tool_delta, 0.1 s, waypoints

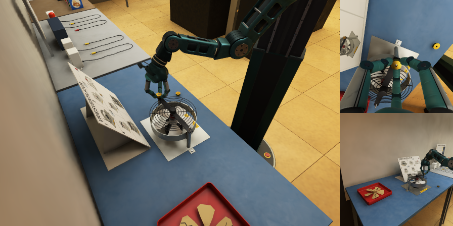R -71 584 678, 0 100 0, 91 0 41, 20, tips 0 -19 152, 16 9 153, -15 9 153. Base. Camera 717, -3 72 69, 100 4 0

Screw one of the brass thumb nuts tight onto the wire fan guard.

R500500499500500493501t500499500i501500500m499501500 B500500500
